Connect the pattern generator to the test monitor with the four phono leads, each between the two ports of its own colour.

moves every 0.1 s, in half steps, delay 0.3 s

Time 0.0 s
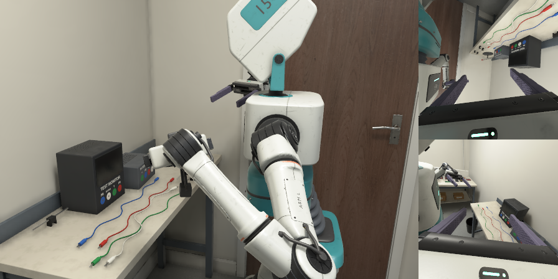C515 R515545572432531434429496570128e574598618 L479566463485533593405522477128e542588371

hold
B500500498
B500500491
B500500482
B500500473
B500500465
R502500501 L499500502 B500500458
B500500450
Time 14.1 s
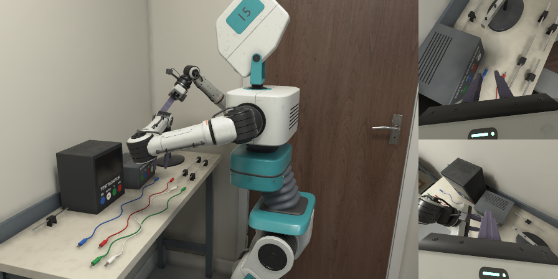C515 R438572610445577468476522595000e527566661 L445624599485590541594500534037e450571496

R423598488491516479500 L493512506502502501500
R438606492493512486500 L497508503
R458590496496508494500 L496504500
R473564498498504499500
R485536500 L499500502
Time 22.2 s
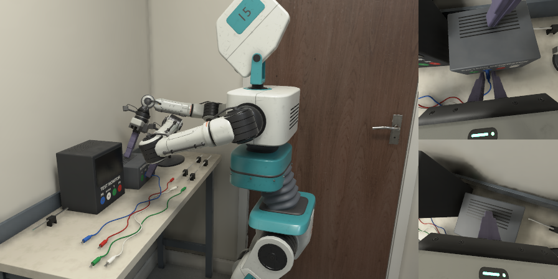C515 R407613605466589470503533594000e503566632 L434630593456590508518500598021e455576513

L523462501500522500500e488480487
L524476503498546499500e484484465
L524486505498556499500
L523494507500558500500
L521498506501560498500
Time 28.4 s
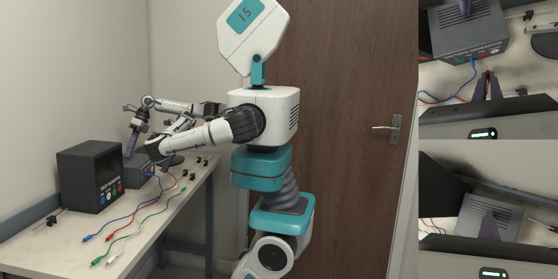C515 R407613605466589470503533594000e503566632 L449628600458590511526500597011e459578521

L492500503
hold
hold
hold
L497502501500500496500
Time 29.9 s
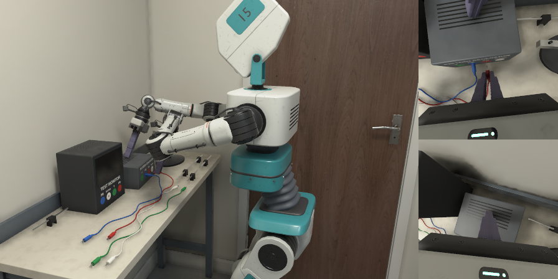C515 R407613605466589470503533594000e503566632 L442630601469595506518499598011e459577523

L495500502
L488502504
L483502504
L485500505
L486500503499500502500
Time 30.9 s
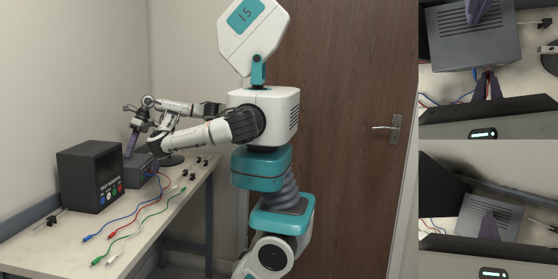C515 R407613605466589470503533594000e503566632 L438630602469595505519501598011e459575524

L473494508503500508500
L471494508
L471494508
L471494508
L473494508503500510500
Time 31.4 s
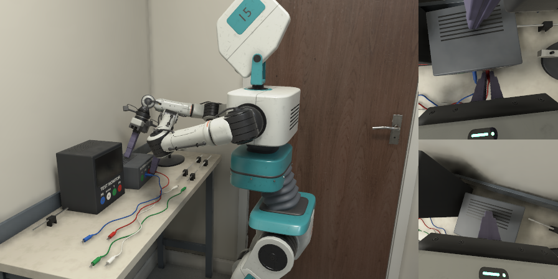C515 R407613605466589470503533594000e503566632 L436630602469595505518501598011e460575525

hold
hold
L483498506504500506500
L490502504505500504500
L495504502504502502500
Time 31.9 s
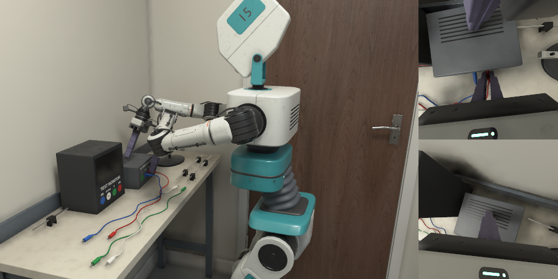C515 R407613605466589470503533594000e503566632 L435629603469595504518502598011e460574525

L501506503501502498500
L503506503
L504506502501500498500
hold
L504506502
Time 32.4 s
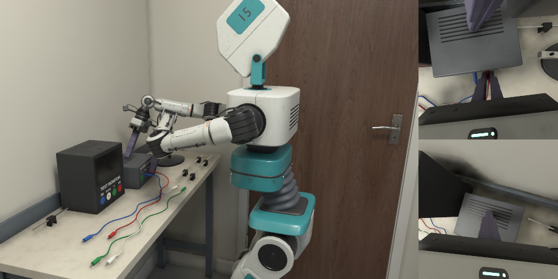C515 R407613605466589470503533594000e503566632 L435630603469595505518501598011e459575525

hold
hold
L504506502499500497514
hold
hold
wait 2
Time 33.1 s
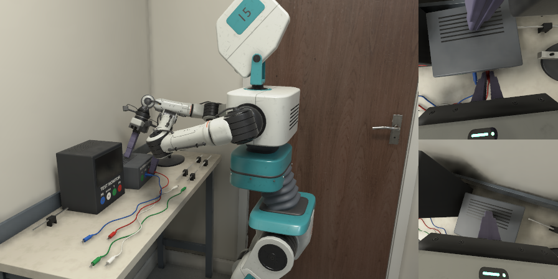C515 R407613605466589470503533594000e503566632 L435630603469595505518500598011e460575524

hold
L504492500
L515472495e493486495
L522462487500512500500e484482481
L529466477499534502500
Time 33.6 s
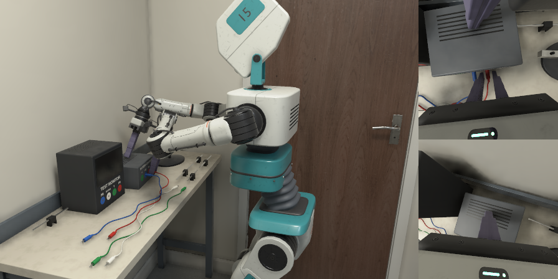C515 R407613605466589470503533594000e503566632 L436630603469595505518500598025e460575525

L528478473501550503500
L524492473501556503500
L519500475500558500500
L518500477500560500500
L516500476502560501500
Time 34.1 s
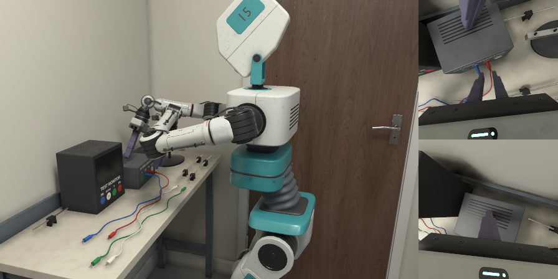C515 R407613605466589470503533594000e503566632 L443622598470594515544500590025e455573516

L516500476502558501500
L518500477502558501500
L518500477502560501500e492494445
L518500477502560501500
L516500476502558501500
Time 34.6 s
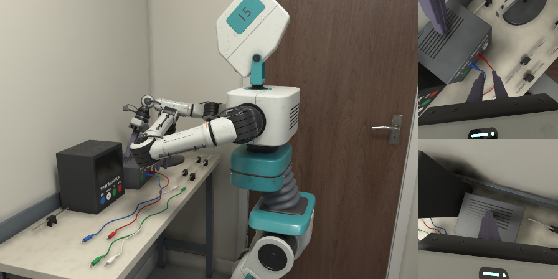C515 R407613605466589470503533594000e503566632 L448622591482594530585500552025e451575499

L518502477503558499500
L518504477503560499500
L517506479504560500500
L515510478503558499500
L516512476503558499500
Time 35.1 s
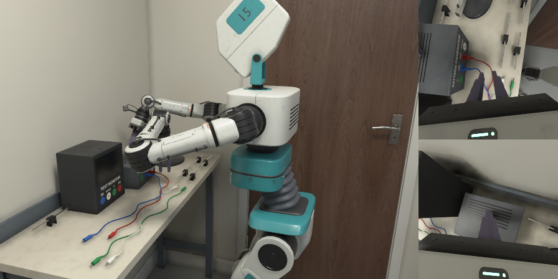C515 R407613605466589470503533594000e503566632 L454621584501593538600500498025e450574486

L518516477503560499500
L519520475503550499500
L521526474500530500500
L518526477500514500500
L510518487
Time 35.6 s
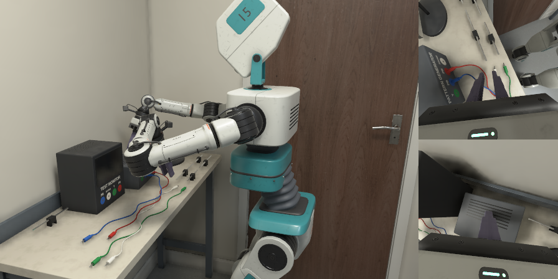C515 R407613605466589470503533594000e503566632 L459625578522591535584500446025e451575481

L502508494
hold
hold
L502510505498496499500
L506520511500492500500
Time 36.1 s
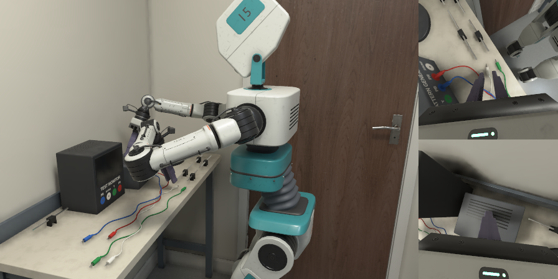C515 R407613605466589470503533594000e503566632 L462629574525591533578500438025e452577478

L509532515500488500500
L509538515500488500500
L505534509500492500500e504510502
L500524504
L499514502
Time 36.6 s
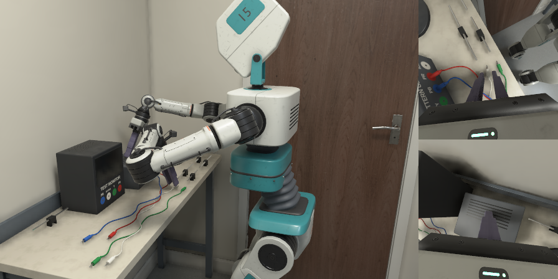C515 R407613605466589470503533594000e503566632 L463634576523591534582500443025e453580479

L500510500
hold
hold
L500504500498500499476
hold
hold
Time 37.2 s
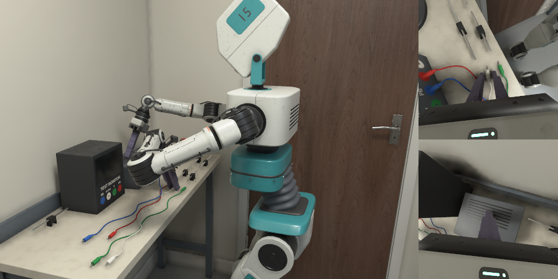C515 R407613605466589470503533594000e503566632 L464638577523591535584500445025e454582479

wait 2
L500504500
L500492500500498500500
L499470502500496500500
L496454509499482497500
L494454519499460497500
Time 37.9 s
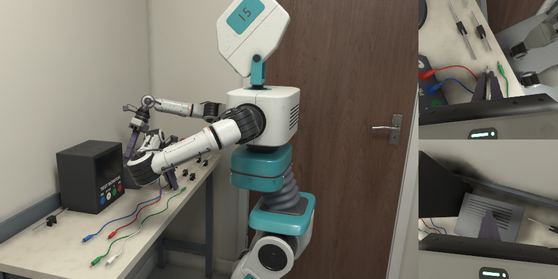C515 R407613605466589470503533594000e503566632 L464638577523591534584500445011e454582479

L493462527499446497500
L491472533500442496500
L490484535500440496500
L489492539500440496500
L490494541500440496500
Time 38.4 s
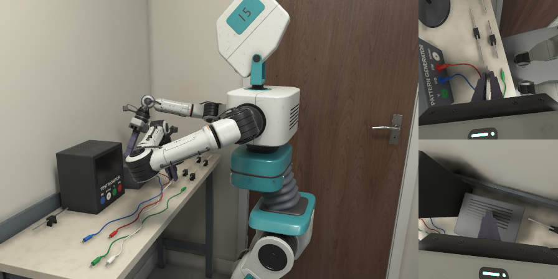C515 R407613605466589470503533594000e503566632 L463629579516591538593499464011e452579480

L491496539502440496500
L489496539502440496500
L489498539502440496500
L488498540502440496500e509500564
L490498541502440496500
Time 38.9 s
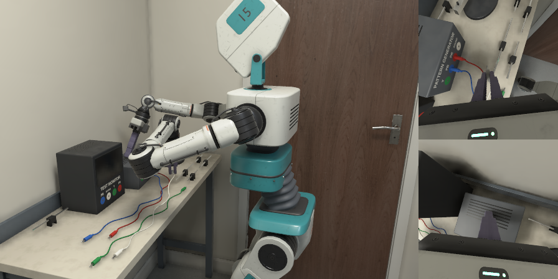C515 R407613605466589470503533594000e503566632 L460625591494591541597495525011e452580490

L489496539503440499500
L489498539503440499500
L487502538503440497500
L481510536503440497500
L471520529504446500500
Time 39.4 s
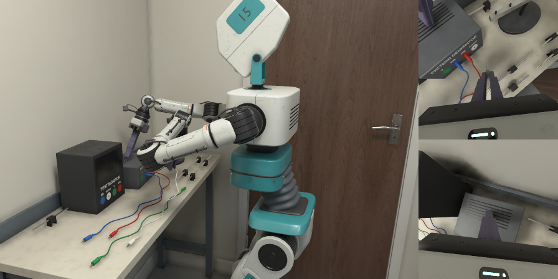C515 R407613605466589470503533594000e503566632 L457624601475591534568492573011e455581508

L461530523504458502500
L459530516502474501500
L468516511
L476504505
L486500503
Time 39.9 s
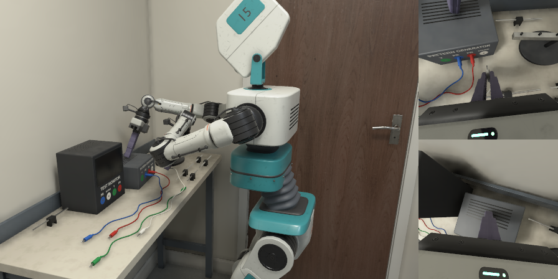C515 R407613605466589470503533594000e503566632 L451628610462590520523489597011e463583524

L493500501
hold
hold
L499502502500498500500
hold
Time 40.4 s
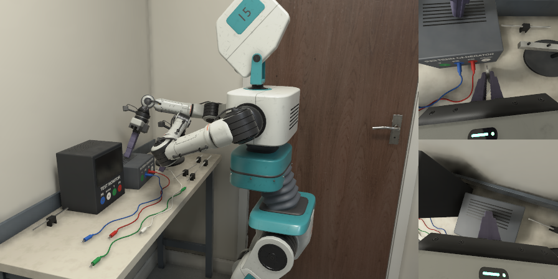C515 R407613605466589470503533594000e503566632 L445630611461590518519488598011e463583525

L500502500
hold
L496502500
L490502503
L486500503
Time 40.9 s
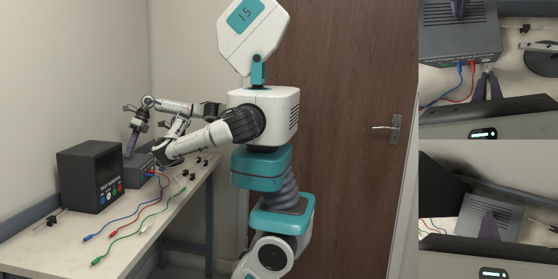C515 R407613605466589470503533594000e503566632 L445630611461590518518488598011e464583526

L486500503e494490500
L483500504
L483500504
L486500503
L486500503502498501500
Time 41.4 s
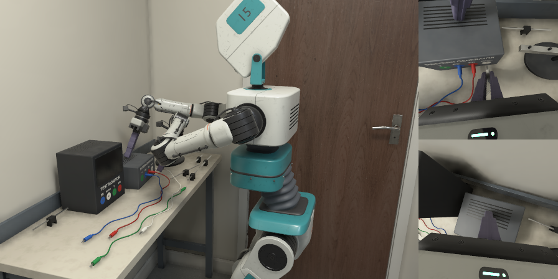C515 R407613605466589470503533594000e503566632 L443630611461590518518488598011e463582525

L481498503501498503500
L477496504500500504500
L475496503502500505500
L472494504503498508500
L470494505
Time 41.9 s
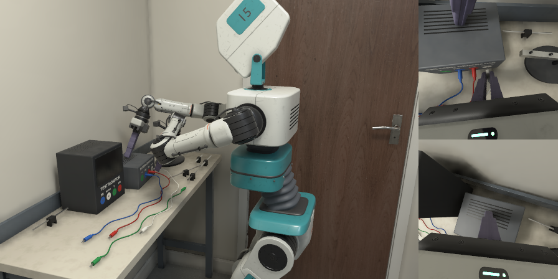C515 R407613605466589470503533594000e503566632 L440630612461590518517488598011e463581526

L468494504
L465494505503498510500
hold
L471494503
hold
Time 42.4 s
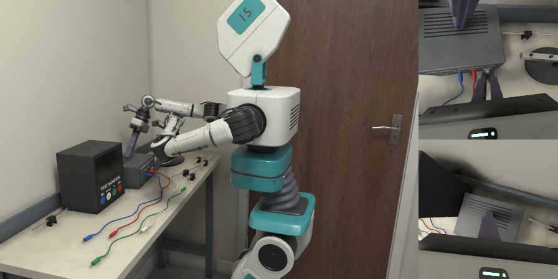C515 R407613605466589470503533594000e503566632 L438630612462591518518488598011e462580526

hold
L469492502503498510500
hold
L467492502
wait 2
L478496500501498507500
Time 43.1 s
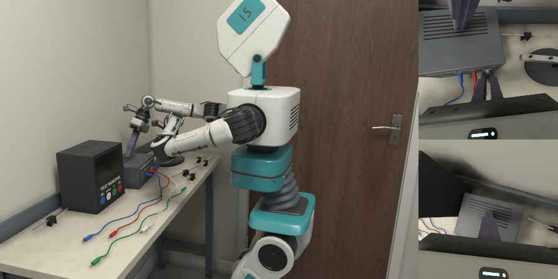C515 R407613605466589470503533594000e503566632 L437630613461590518518488598011e462580526

L490500498501498503500
L497502497500498500500
L502504494
L504506495499500497500
hold
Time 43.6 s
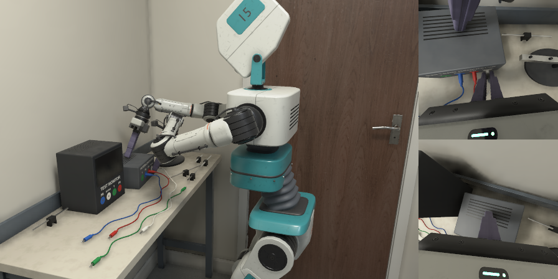C515 R407613605466589470503533594000e503566632 L437630613461590519518488598011e463580526

hold
L504506495496498498514
hold
hold
L503504497499500497500
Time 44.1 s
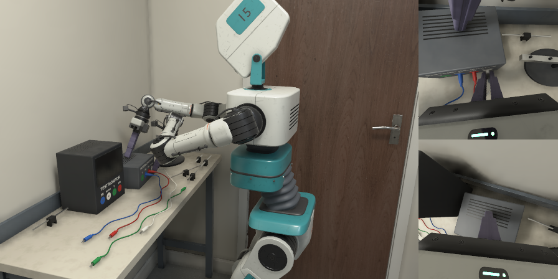C515 R407613605467589470503533594000e503566632 L437630613461590519518487597011e462580526

L503498499
L510480497
L519464490500504500500
L531462476498520499500
L541472458497538501500e471498445
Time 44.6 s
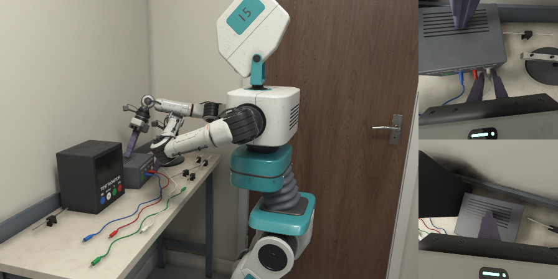C515 R407613605466589470503533594000e503566632 L439630612462591518517488598025e463581526

L540486456496552500500e468500429
L532496457496558500500
L529500460496560500500
L530502463495560502500
L530500463497558503500
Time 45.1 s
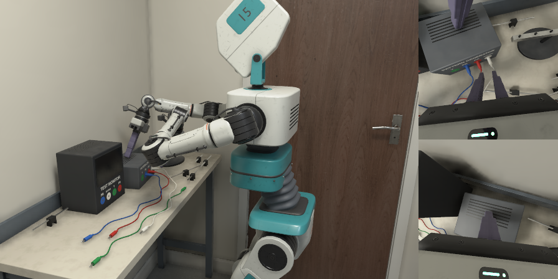C515 R407613605466589470503533594000e503566632 L448622604468591528547490588025e457580515

L528500462497558503500
L528500462497558503500
L528500462497558501500
L528500462497560501500
L528502462498560504500
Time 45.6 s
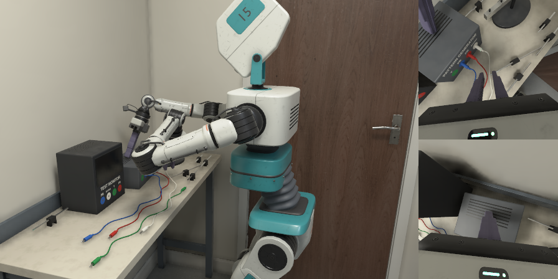C515 R407613605466589470503533594000e503566632 L456622594482591538584494554025e453580497

L530504463498558504500
L528508462498558504500
L529516460500558504500e501492461
L532522459501554503500
L528528462499536502500
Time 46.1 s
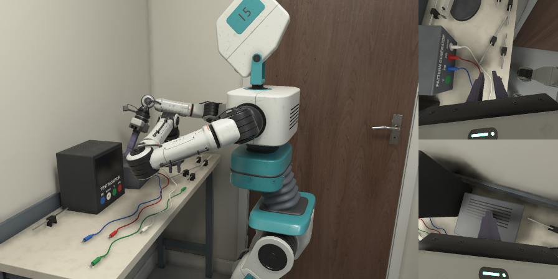C515 R407613605466589470503533594000e503566632 L465622582504591541600498496025e452578484

L523530470500516500500
L512522481
L506512491
L501506498
hold
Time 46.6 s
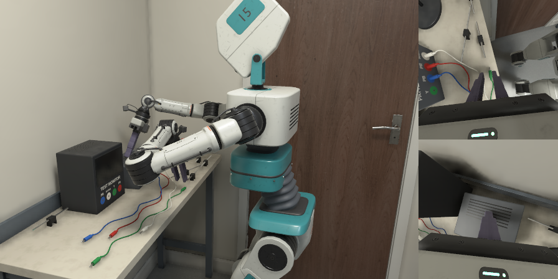C515 R407613605466589470503533594000e503566632 L473628573515591538593500463025e454579474

hold
hold
L500516504
L503532508
L504540506497502501500
L500538504
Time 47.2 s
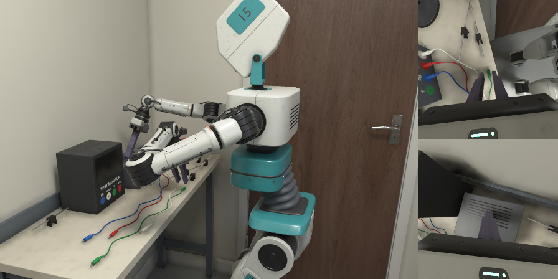C515 R407613605466589470503533594000e503566632 L473629572515591538593500463025e454580473

L500530504500500500500
L499518502
hold
hold
L498504499500500500476
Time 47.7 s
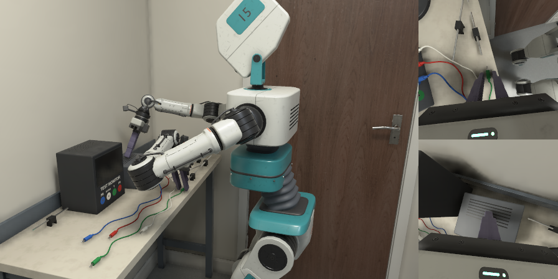C515 R407613605466589470503533594000e503566632 L474638573515592537593500463025e456584474

hold
hold
hold
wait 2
L497492501500496500500
L495470502500492500500
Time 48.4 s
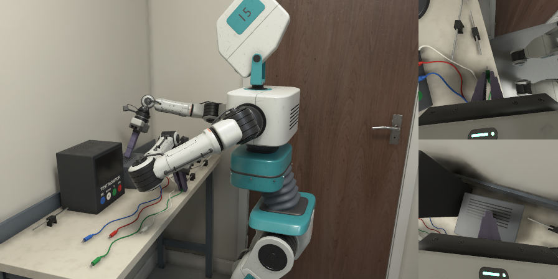C515 R407613605466589470503533594000e503566632 L474638573515591538593500463011e456584474

L490454504500480500500
L485456505498460499500
L480464507500446500500
L475472509500440500500
L470482510500440500500
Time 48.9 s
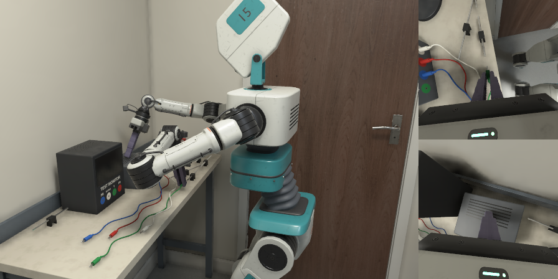C515 R407613605466589470503533594000e503566632 L472632574510592539597500474011e455582474

L465488512500440500500
L463492511500438500500
L463494511500438500500
L462496513500440500500
L462496513500440500500
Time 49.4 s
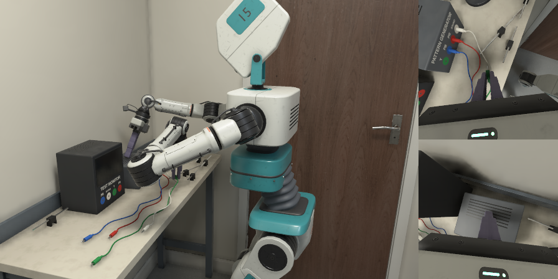C515 R407613605466589470503533594000e503566632 L465626576488591539596500530011e454582479

L463498511500440500500
L463500511500440500500e504500553
L463506511500440500500e506500554
L466510510500440500500e503492551
L464520509500444500500e500486543
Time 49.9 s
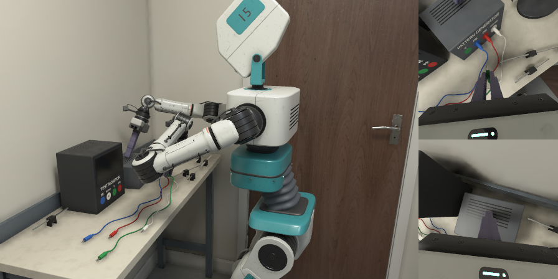C515 R407613605466589470503533594000e503566632 L455624579469592526564500577011e454585491

L455528510500454500500
L458528509500472500500
L467514508502488501500
L476504505
L486502503
